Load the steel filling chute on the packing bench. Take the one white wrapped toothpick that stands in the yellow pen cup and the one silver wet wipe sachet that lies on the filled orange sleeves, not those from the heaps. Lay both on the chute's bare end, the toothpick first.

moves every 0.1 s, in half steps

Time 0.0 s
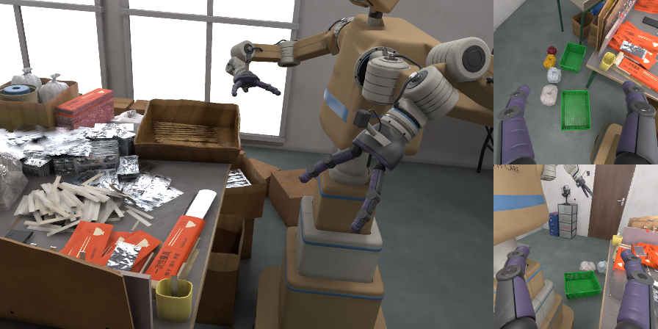C527 R514606585529507405404500471126t500426646i500574647e546593674 L542590402438573472455496589126t500575646i500426647e633557434

R503498501 L503496501t500499500i500501500
L501494502t500488500i500512500
L502490503i500512500
Lt500490500i500511500
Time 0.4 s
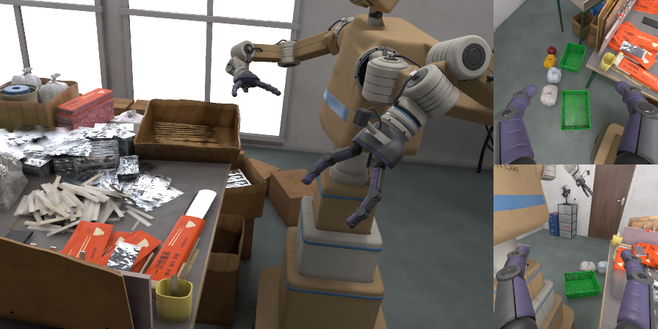C527 R514606585529507405404500471126t500426646i500574647e546593674 L541589402438573472455496589109t500563646i500438647e633557434

Lt500493500i500511500
L503496501t500494500i500511500
Lt500495500i500511500
Lt500494500i500511500
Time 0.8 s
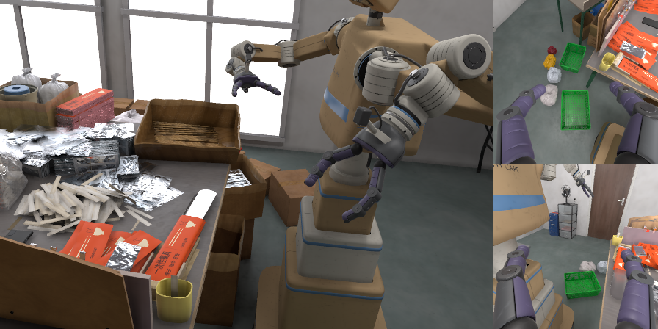C527 R514606585529507405404500471126t500426646i500574647e546593674 L542589402438573472455496589089t500556647i500450647e633557434

Lt500493500i500511500
Lt500492500i500511500
L504494502t500492500i500511500
Lt500492500i500512500
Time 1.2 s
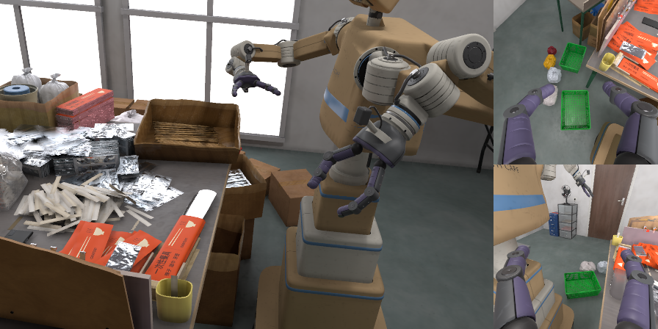C527 R514606585529507405404500471126t500426646i500574647e546593674 L542589402438573472455496589068t500547647i500462647e633557434

Lt500492500i500512500
Lt500493500i500513500
Lt500489500i500506500
Lt500488500i500506500
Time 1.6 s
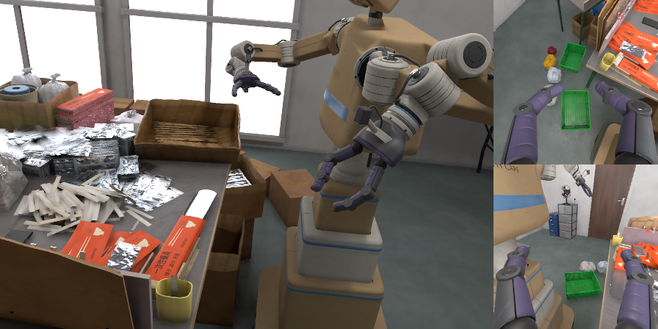C527 R514606585529507405404500471126t500426646i500574647e546593674 L542589402438573472455496589041t500534647i500476647e633556434

Lt500487499
Lt500497499i500506499
Lt500491497i500516494
L501496502t500496499i500505498
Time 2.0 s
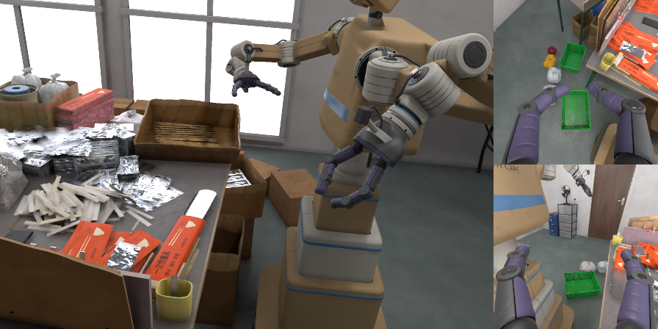C527 R514606585529507405404500471126t500426646i500574647e546593674 L542589402438573472455496589019t500523645i500487644e633556434

L492488505497496495500t500490498i500511496e490466495
L476480508491492489500t500502501i500494502e471432488
L457480515489488486500t500502502i500491503e450414477
L446486522490486488500t500503502e430410475
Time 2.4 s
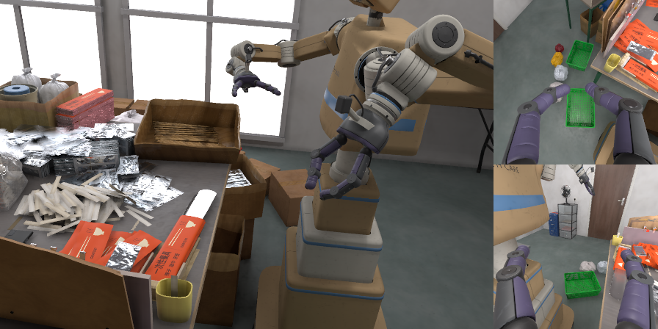C527 R514606585529507405404500471126t500426646i500574647e546593674 L535586403446576464449505586023t500522646i500483646e627545431

L429498530491486494500e412410477
L416510536494484501500e392422475
L412524541497484511500e388454471
L415534542503484519500e395472479
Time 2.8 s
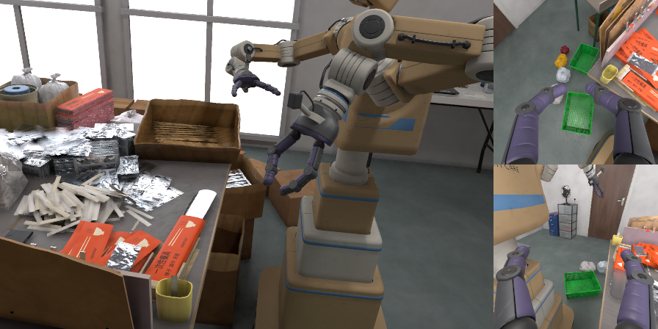C527 R513607585529507405404500471126t500426646i500574647e546593674 L517590411449574456440506580026t500522646i500480647e606529426

L420538541511482529500e405494480
R504496502 L421540540517480534500
L424542541524476542500
L422544542533472548500
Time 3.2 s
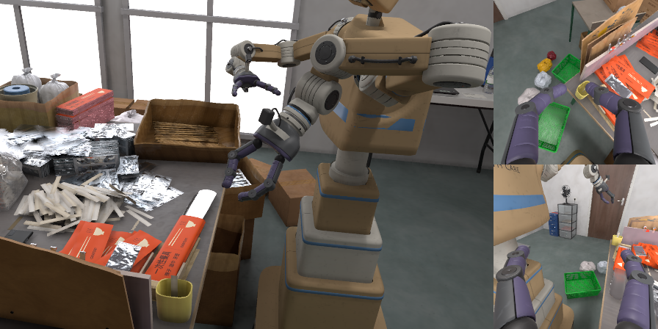C527 R514606585529507405404500471126t500426646i500574647e546593674 L500599419438566457429478567026t500522646i500480647e586532421

L425542542542466556500
L431538544548462562500
L441532542555458565500
L450524536558458563500e465644494
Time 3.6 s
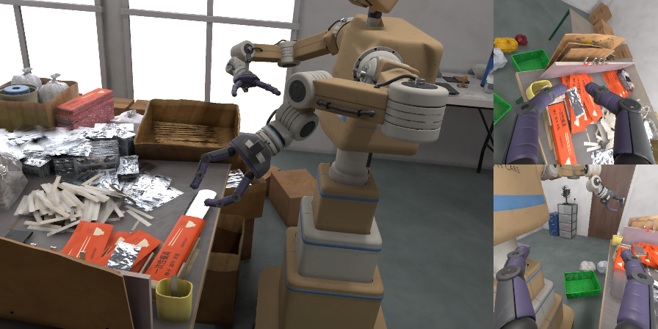C527 R513606585529507405404500471126t500426646i500574647e546593674 L486606427426553459433435536026t500522646i500479647e573554416

L461516532559458560500e474640507
L470512531559456557500e473632517
L478506528559458553500e479614527
L483504530560460550500e490618537
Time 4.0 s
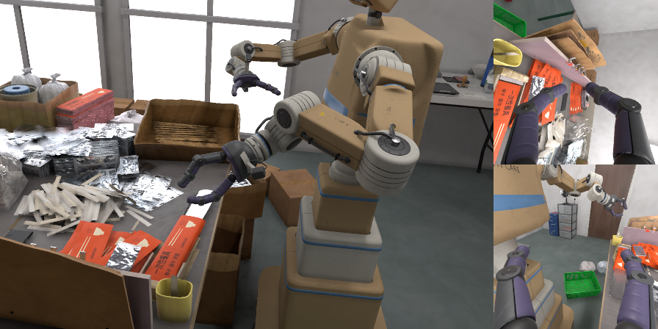C527 R513606585529507405404500471126t500426646i500574647e546593674 L478610433420539455467408477026t500522646i500479647e568580418

L489504524563458548500e498612542
L494502520566456548500e495588541
L499500522568456547500e491568539
L500500523569456546500e488560541
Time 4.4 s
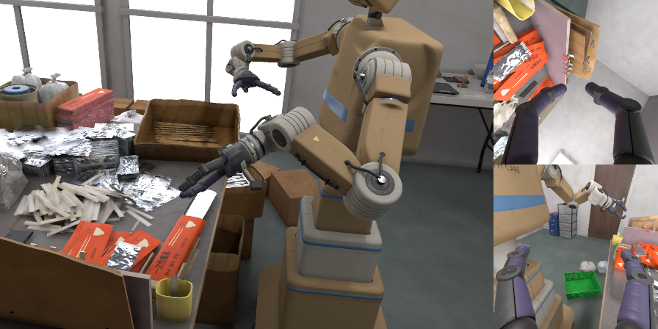C527 R514606585529507405404500471126t500426646i500574647e546593674 L477611436423537447512428432026t500522646i500479647e568600427

L502500522570456544500
L503500519569458542500
L503500519573456541500
L504500521572458540500
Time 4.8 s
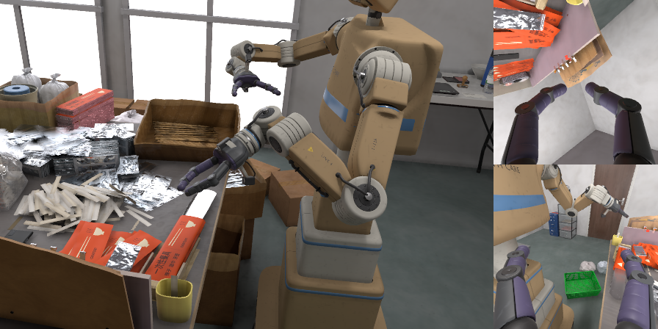C527 R514606585529507405404500471126t500426646i500574647e546593674 L477613440429544445552479417026t500522646i500479647e566612437

L504502521574458539500
L506502520573458537500
L506502520572458535500
L506502520573456534500
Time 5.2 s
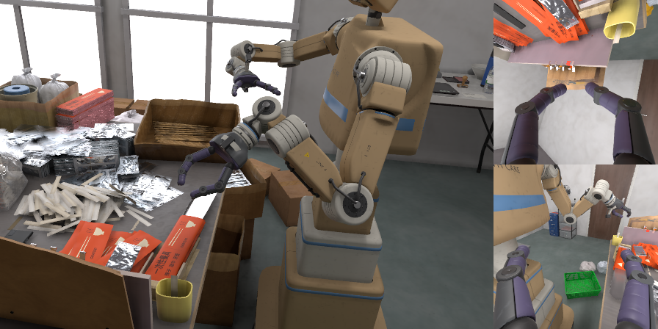C527 R514606585529507405404500471126t500426646i500574647e546593674 L477614444432553449571530437026t500522646i500479647e564622450

L506500517573456534500
L506500517573458534500
L506500517574456531500
L506502517576456530500
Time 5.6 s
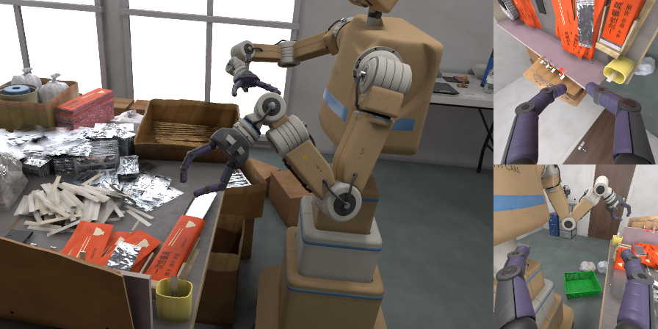C527 R514606585529507405404500471126t500426646i500574647e546593674 L478615449433564461570571497026t500522646i500479647e562628464

L507502515576456530500
L507502512576454530500
L509502511575452529500
L511506510575452526500
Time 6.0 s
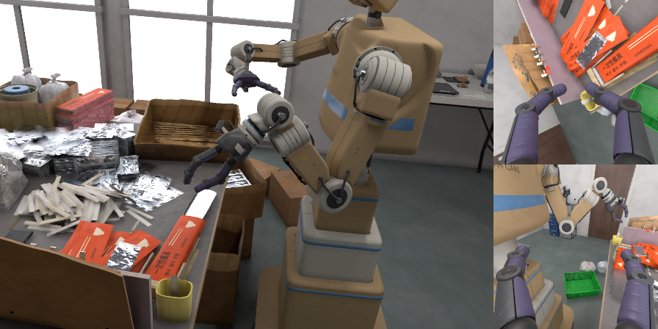C527 R514606585529507405404500471126t500426646i500574647e546593674 L479617452430567475544568558026t500522646i500479647e560631479

L513508509577452525500
L515510509575452521500
L516512507568456518500
L515514505559460515500
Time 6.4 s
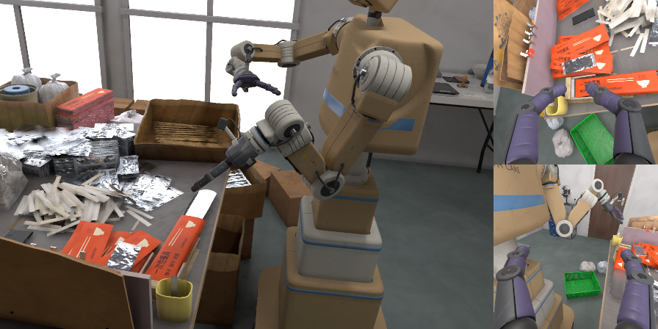C527 R514606586529507405404500471126t500426646i500574647e546593674 L482619455425565487510530595026t500522646i500479647e558630493

L513512506547468511500e498494542
L512510504538474507500
L510508501529480505500e501498513
L508506502521484503500e508504497
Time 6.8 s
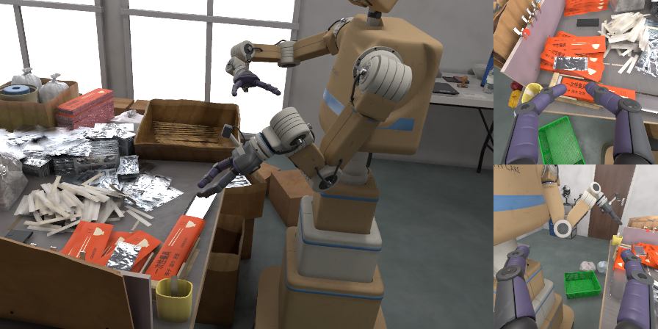C527 R514606586529507405404500471126t500426646i500574647e546593674 L484622456424564491492504600026t500522646i500479647e558629501

L506504501513492501500e509506492
hold
hold
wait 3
L502498496
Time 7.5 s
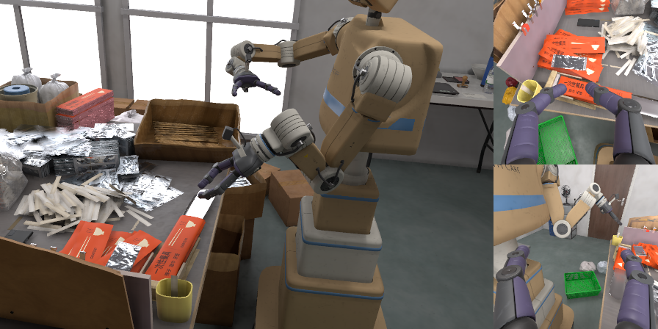C527 R514606586529507405404500471126t500426646i500574647e546593674 L484622456424564492489500599026t500522646i500479647e559630500

hold
L502498496
hold
hold
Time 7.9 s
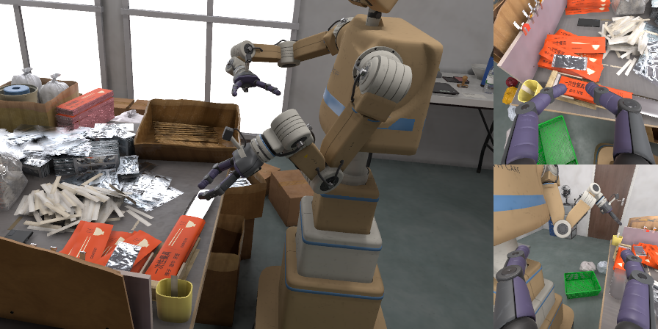C527 R514606586529507405404500471126t500426646i500574647e546593674 L484622456424564492489500599026t500522646i500479647e559630500

hold
L502506485
L502516470499498503500e486494504
L500524455e474488504
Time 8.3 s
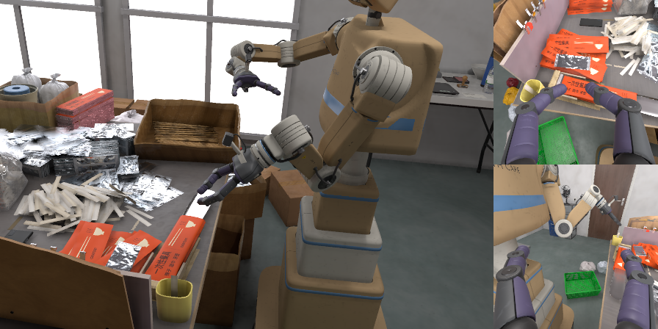C527 R514606586529507405404500471126t500426646i500574647e546593674 L484625452423563491489500599026t500522646i500479647e557629500

L501530445499498503500t500499500e461482501
L500538432499498506500e438468503
L500544425e423458498
L502548421499496503500e419448487
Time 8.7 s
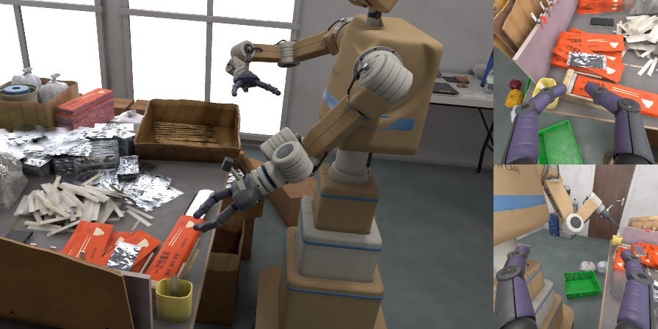C527 R513606586529507405404500471126t500426646i500574647e546593674 L483633438421560491488500599025t500521646i500479647e544622501

L502548421499496503500
L503542430499496503500
L502536440498498501500
L502526454497498499500
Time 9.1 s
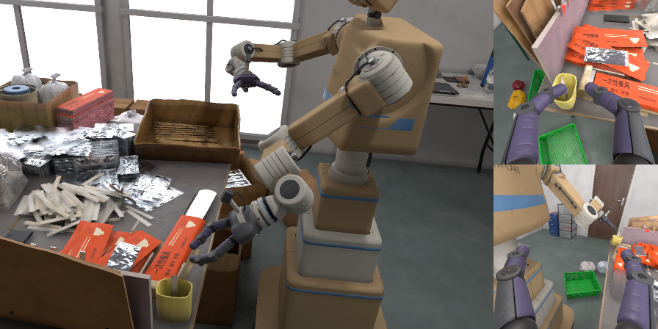C527 R514606585529507405404500471126t500426646i500574647e547593674 L483642423419558490487499599025t500521646i500479647e530611494

L500520462498498501500
L502514473
L502510480
L503504489
